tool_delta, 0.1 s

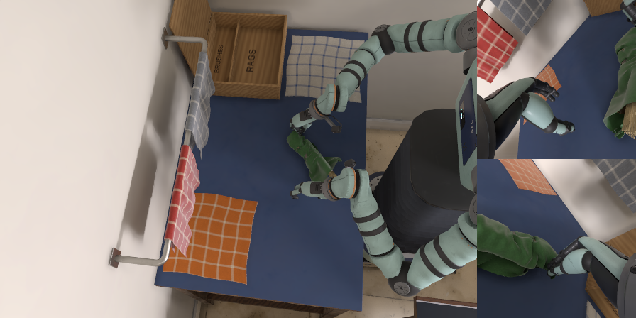R 84 1319 637, 0 100 0, -100 0 -5, 0, tips 10 32 106, 18 39 104, 3 44 107. L 93 1265 400, -5 100 1, 99 5 -12, 55, tips 12 -6 105, 18 -73 105, 3 -73 105. Base. Camera 1364, -8 92 38, 100 9 0

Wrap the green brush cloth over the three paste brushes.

R500500500t504514497i499496499m501495498 Lt501500501i500500500m500500500 B500500500
